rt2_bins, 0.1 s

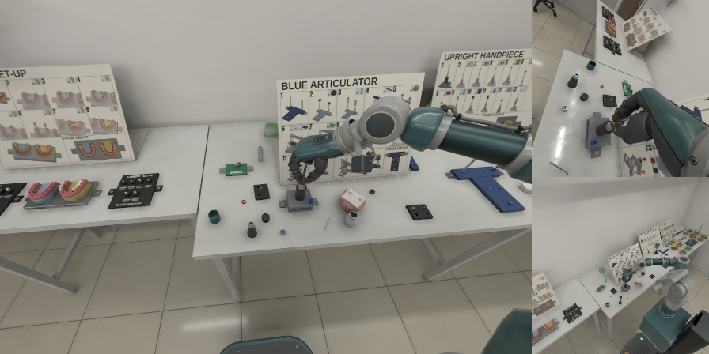R 467 -140 116, 3 5 -100, 46 89 5, 4, tips 15 36 124, 24 54 125, 6 57 126, -10 40 65, -22 39 59. Base. Head -6 49. Camera 130 -12 518, 65 -6 -75, -10 -100 0

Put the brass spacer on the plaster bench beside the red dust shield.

0 128 128 130 128 128 128 255 128 128 128 128 128 128 128 127 127 128 128 127 128 128 128 128 128 128 128 128
